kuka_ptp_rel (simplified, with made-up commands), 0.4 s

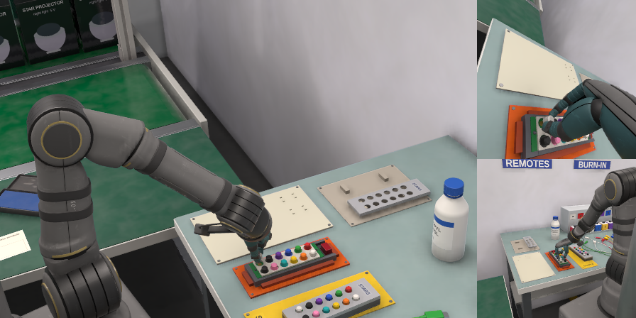R joints 90 -10 75 137 69 43 -105, 396 21 42, 1 1 -100, 76 64 2, 2, tips 13 29 104, 13 50 105, 6 37 60. Torso joints 495. Base. Camera -159 -921 965, 41 73 -55, 84 -53 -8

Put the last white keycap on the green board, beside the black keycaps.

PTP_REL {A1 2.77, A2 4.43, A3 3.66, A4 0.41, A5 -2.26, A6 -4.09, A7 0.04}
GRIP(4.3)
SET_thumb({thumb_x -0.1, thumb_y -3.9, thumb_z 0.5})
SET_index({index_x 0.1, index_y 2.9, index_z 0.6})
